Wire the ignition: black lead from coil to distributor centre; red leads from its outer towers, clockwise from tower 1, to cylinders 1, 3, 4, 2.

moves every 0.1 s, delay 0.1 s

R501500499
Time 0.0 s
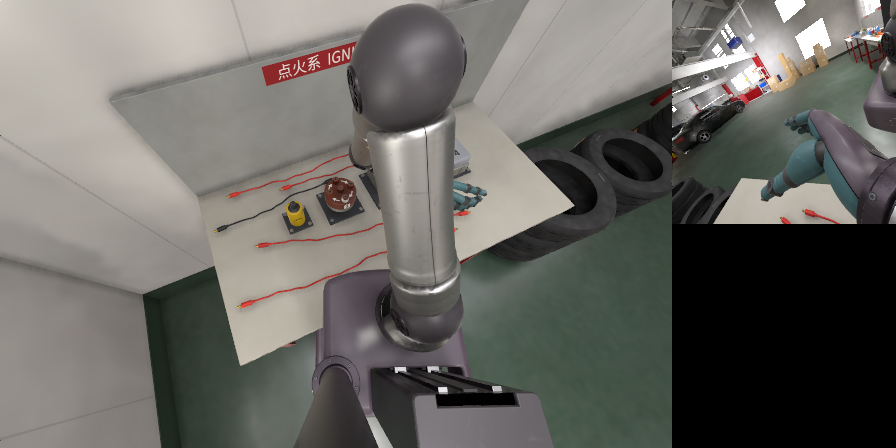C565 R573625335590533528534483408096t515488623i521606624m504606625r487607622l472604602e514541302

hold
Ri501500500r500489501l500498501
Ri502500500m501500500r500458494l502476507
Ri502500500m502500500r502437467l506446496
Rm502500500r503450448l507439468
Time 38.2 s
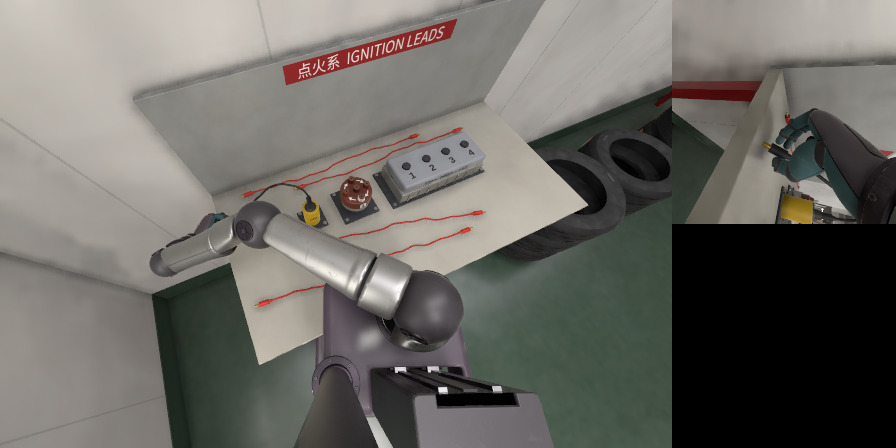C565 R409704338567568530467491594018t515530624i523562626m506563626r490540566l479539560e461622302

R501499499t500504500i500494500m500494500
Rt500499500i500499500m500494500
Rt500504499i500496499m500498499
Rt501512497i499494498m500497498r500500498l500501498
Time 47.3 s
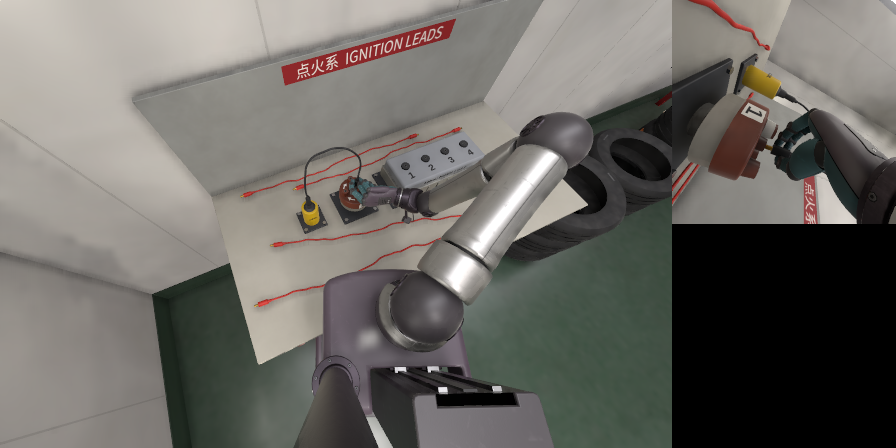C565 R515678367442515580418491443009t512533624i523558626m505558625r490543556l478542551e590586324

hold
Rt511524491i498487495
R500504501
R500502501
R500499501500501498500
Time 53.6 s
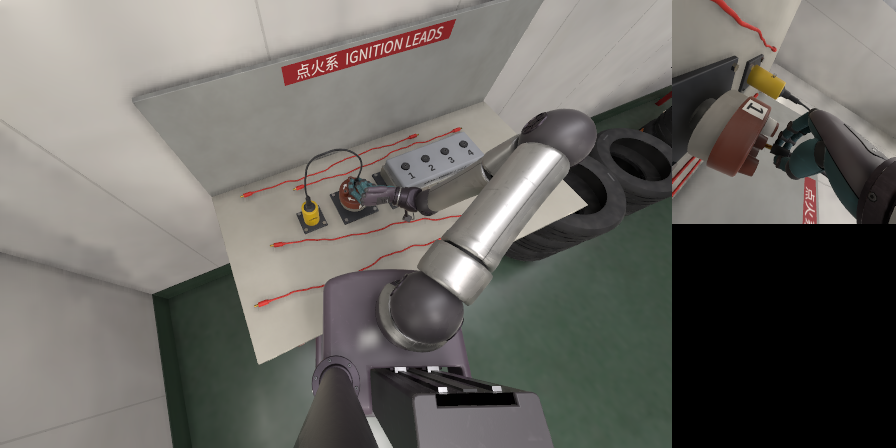C565 R515678368443516581418498443009t514533624i523558626m506557626r490543556l478542551e590584324

hold
R500500499
R500497499
R500494499
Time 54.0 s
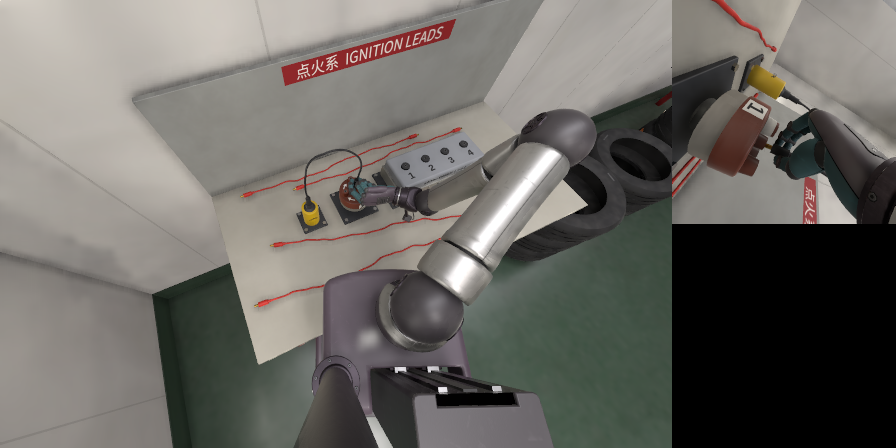C565 R515678368443516581418498443009t514533624i523558626m506557626r490543556l478542551e590584324

R500492499
hold
hold
hold
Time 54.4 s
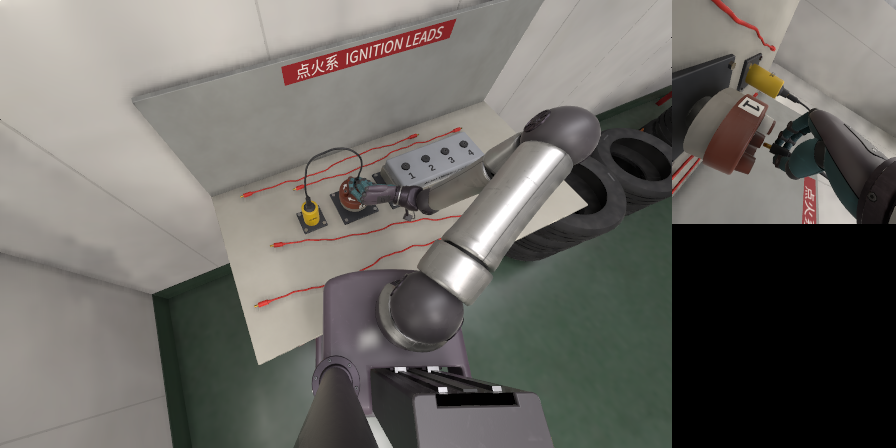C565 R515676367443516581418498443009t515533624i523559626m506557626r490543556l478542551e589582323

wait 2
R500500498
R500501497500500501500
R500502496499500501500
R500504496499500502500
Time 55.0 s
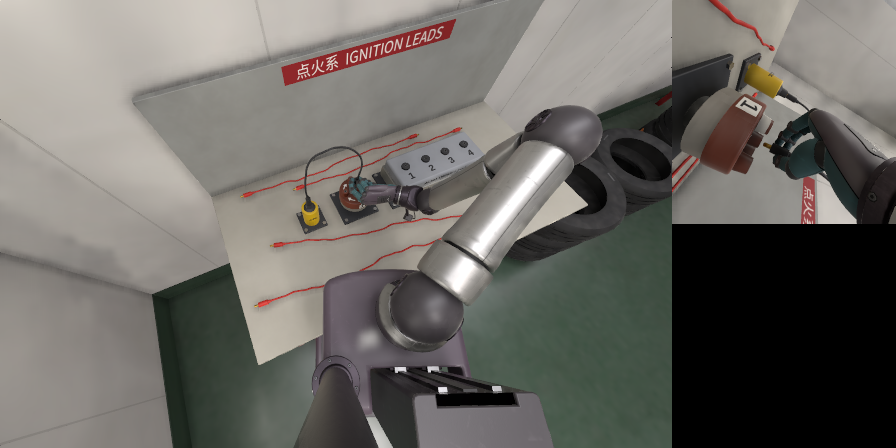C565 R515676367443516581418497443009t515533624i523559626m506557626r490543556l478542551e590582323

R500505497
R500506498
R500506499
R500505499
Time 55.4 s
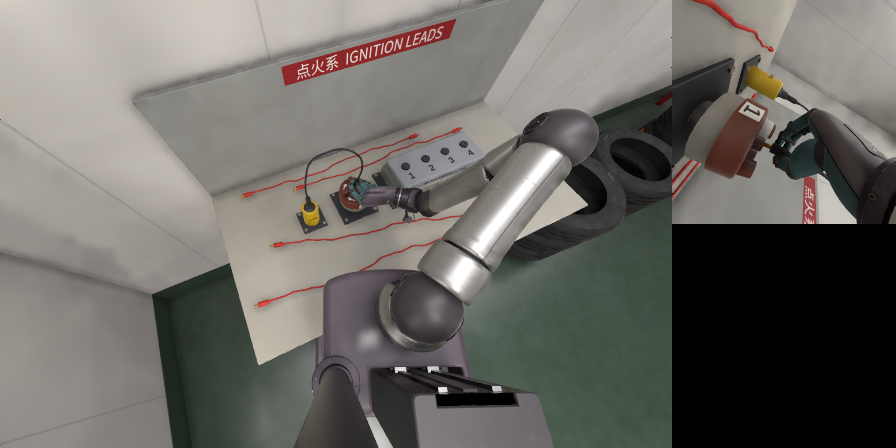C565 R515678366443516581418496443009t515533624i523558626m506557626r490543556l478542551e590584323

hold
hold
Rt508523491i498485494m499491495
hold
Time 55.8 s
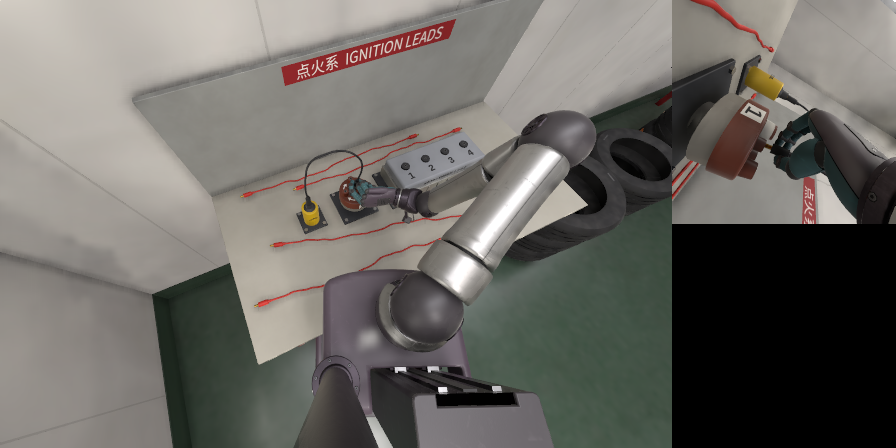C565 R515678366443515581418495443009t514533624i523558626m506557626r490543556l478542551e590585324

hold
R500500500
R500497500
R500494500
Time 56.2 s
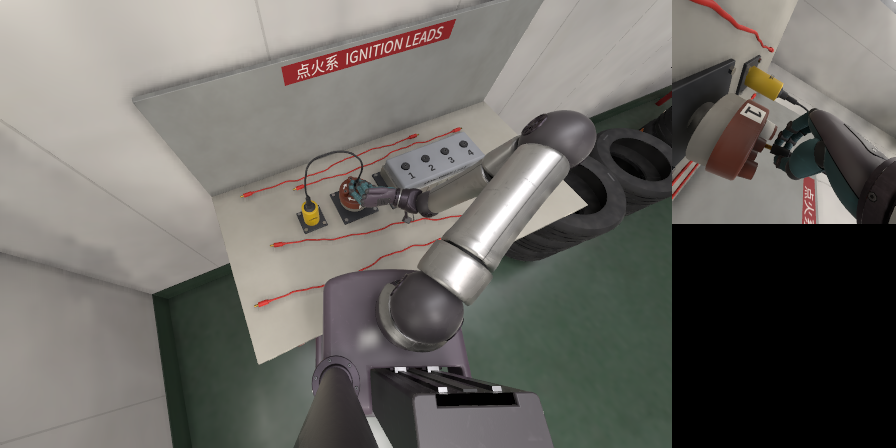C565 R515678366443515581418495443009t514533624i524558626m505557625r490543556l478542551e590584324

R500493499
R500493499
hold
hold
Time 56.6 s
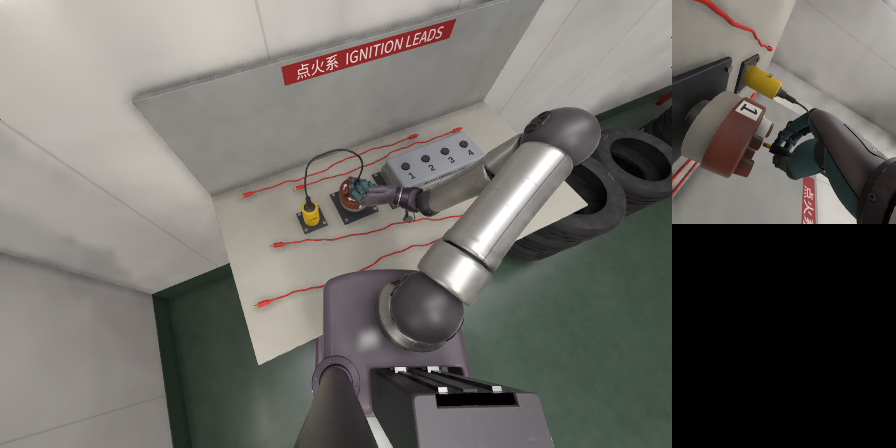C565 R515676366443516581418496443009t516533624i524558626m505556625r490543556l478542551e590582323

hold
Rm500492496
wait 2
R501500500
R501500501
R502502502499500501500
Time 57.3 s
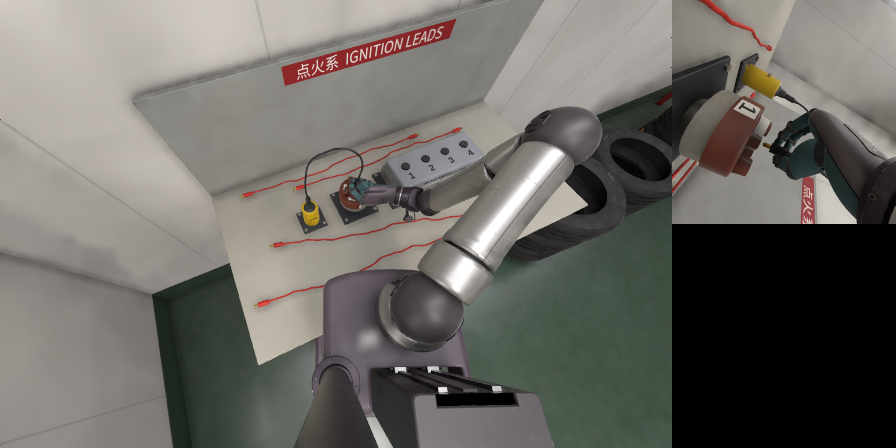C565 R515676366443516581418496443009t516533624i524558626m506556625r490543556l478542551e590582323

R503503503
R502505502
R502506501
R500506500
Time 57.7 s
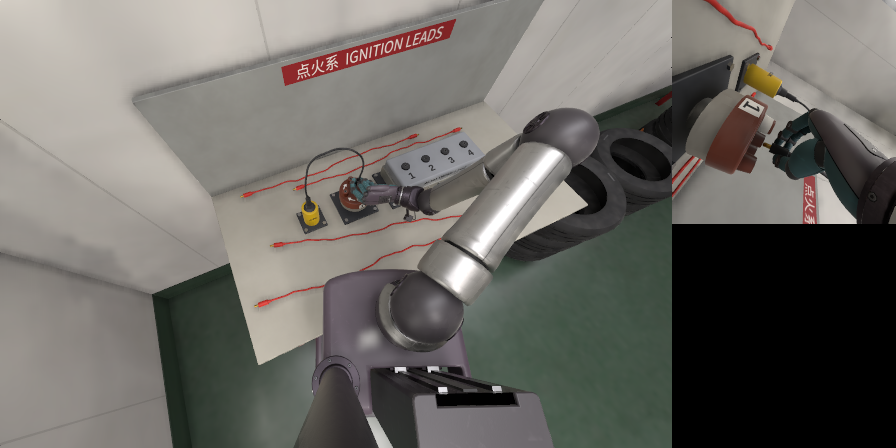C565 R516677367443516580418494443009t516533624i524558626m506556625r490543556l478542551e590584323

R500506499
hold
hold
hold
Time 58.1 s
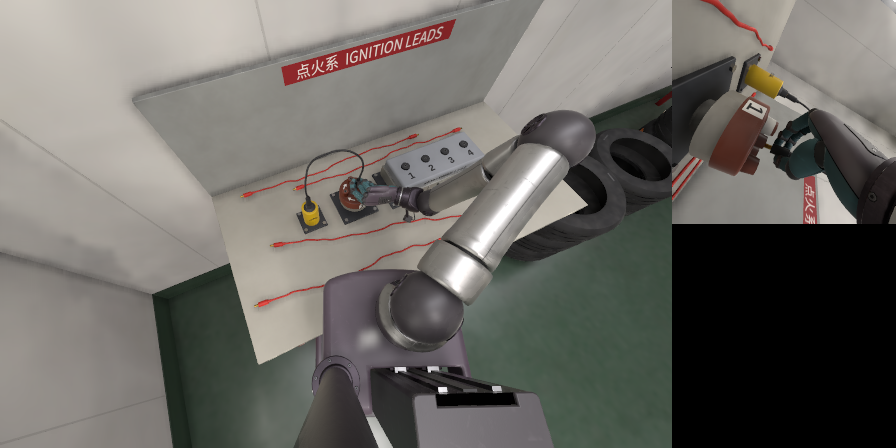C565 R516678368443515580418494443009t514534624i524558626m506557625r490543556l478542551e590585324

hold
hold
R500500500
R500497500
R500495500
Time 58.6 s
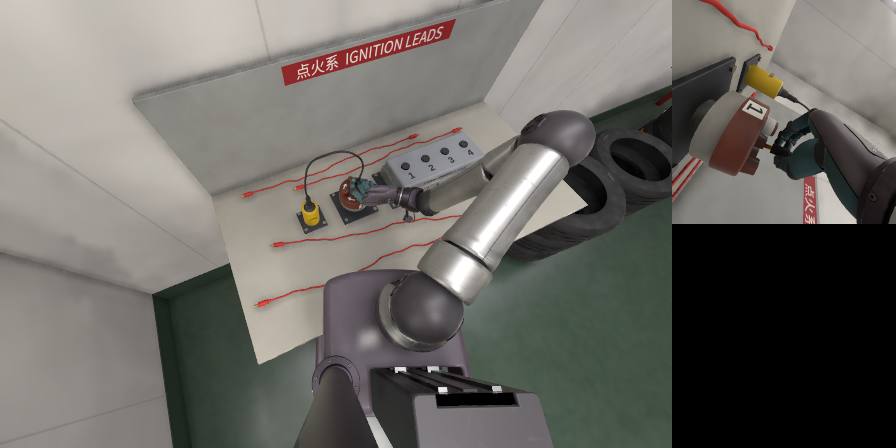C565 R516678367443516580418494443009t515534624i524558626m506557625r490543556l478542551e590585324

R500493500
R500493499
hold
hold
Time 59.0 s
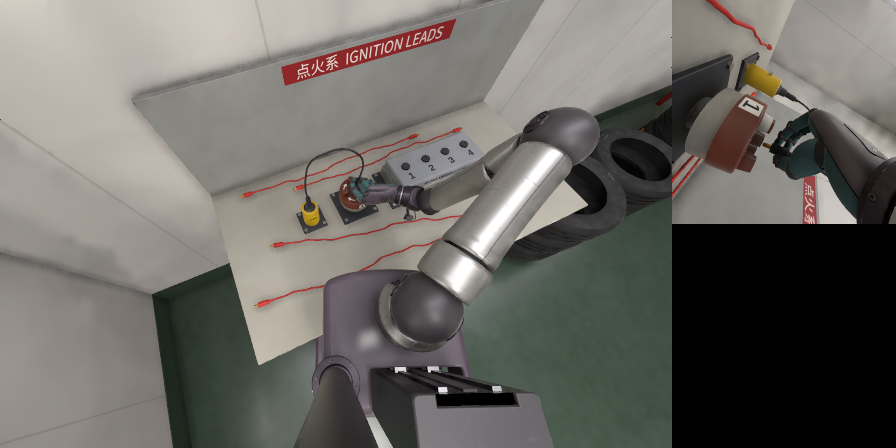C565 R516676367443516580418494443009t516534624i524558626m506557625r490543556l478542551e589583323

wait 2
R500500498
R501500497
R502502495500500501500e506505497
R502503494499500501500
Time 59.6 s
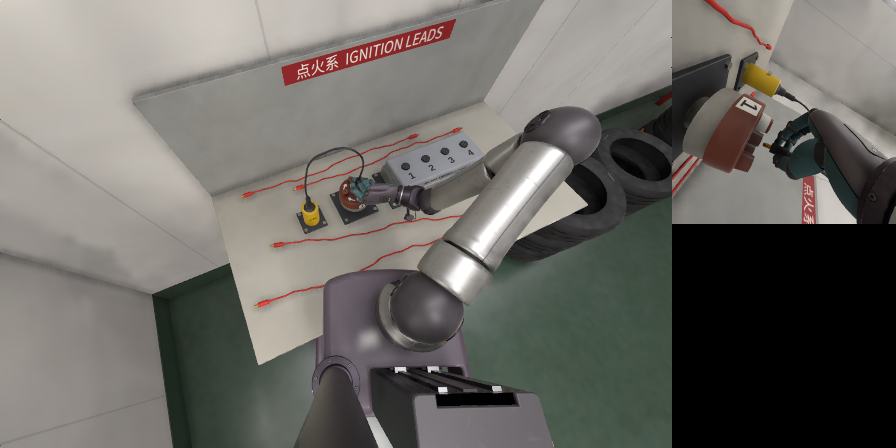C565 R516676367443516580418494443009t516534624i524558626m506557625r490543556l478542551e590583323

R502505495
R501506497
R500506498
R500506499
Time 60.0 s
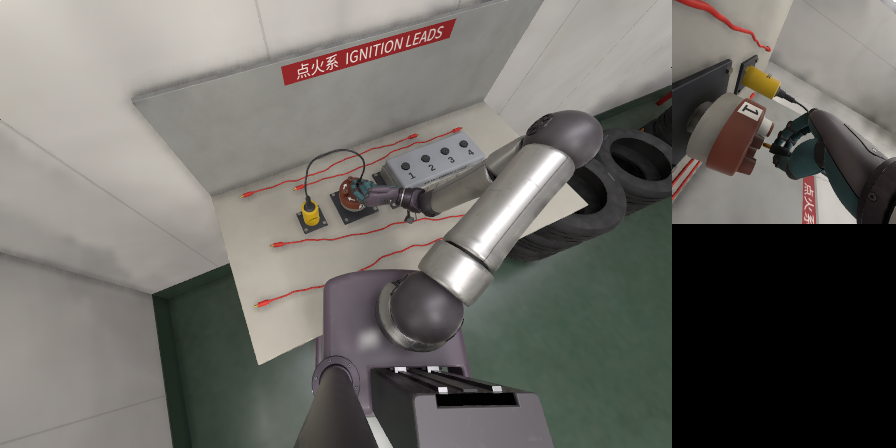C565 R517677366443516580418493443009t516534624i524558626m506557625r490543556l478542551e591584322

hold
R500502499
hold
hold
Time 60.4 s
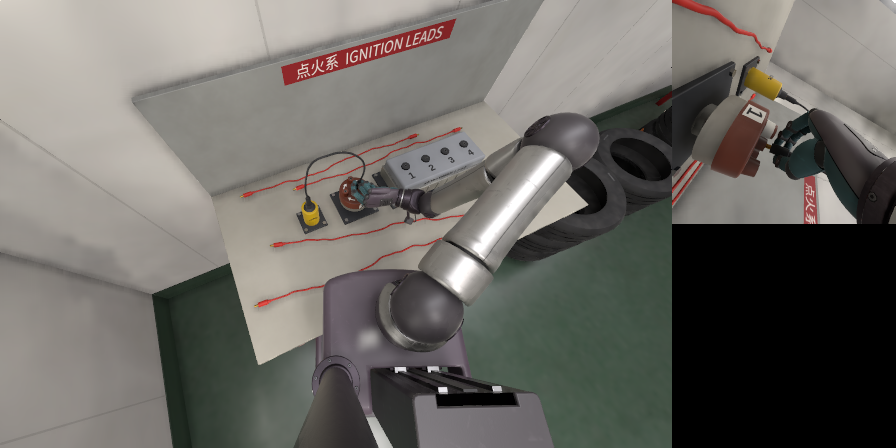C565 R517678366443516580418493443009t515534624i524558626m506557625r490543556l478542551e591585323

hold
R499501501493501498500t509537481i495477489m499485492r500500501l500500501
R498502503486501497500t512551464i493468482m499476485
R498505503484501500500t512553460i493467480m499475484
R499507502486501503500t513553460i492465480
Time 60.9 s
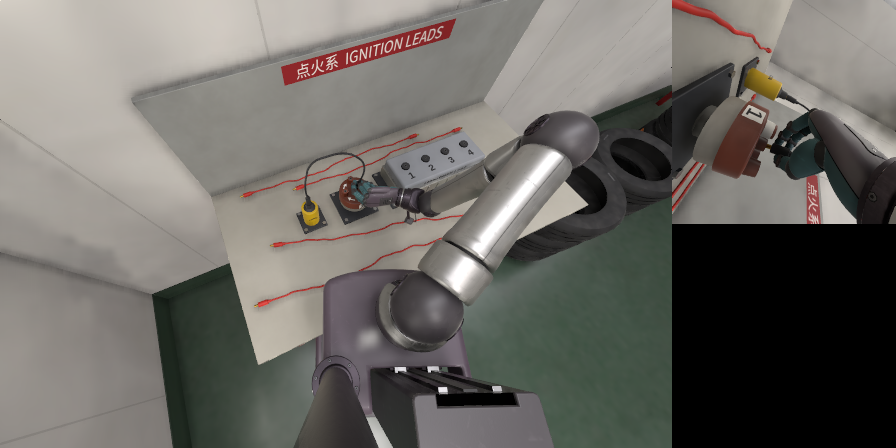C565 R516679367443523579418490444006t515535624i524558626m505555625r490543557l478542551e589582323

R500510501489501507500t513552461m499475484r500500499
R503511500491502509500t511546465i492466482m498479486
R504513498491502509500
R503514498492502508500
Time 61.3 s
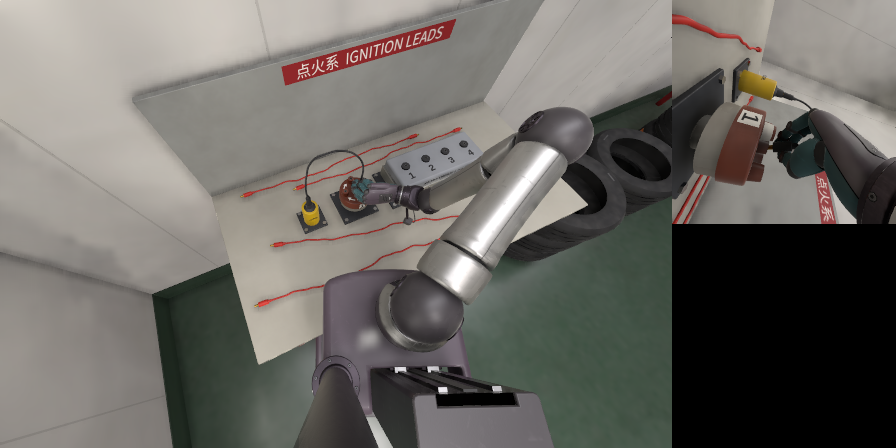C565 R516679367442527577419478446000t512542621i524557626m506549622r490543557l478542551e590586325

R503515499i491466481m498478485l500500499
R502516498496501502500
Rt514547465i491466481m498477484
R502515499498500498500
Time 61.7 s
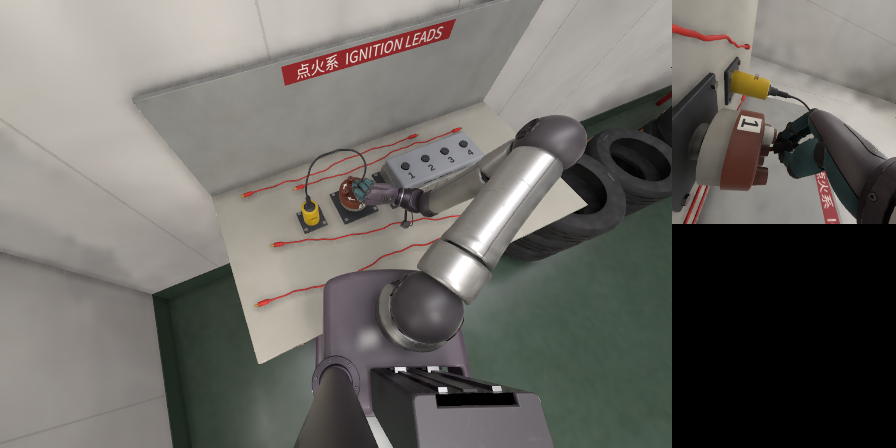C565 R516680367441526576420470448000t510542621i524557626m506550623r490543557l478542551e590589326

R501511499503499493500t514547464
R501507499509499488500i491465480
R500505499516499487500
R499504499520499488500
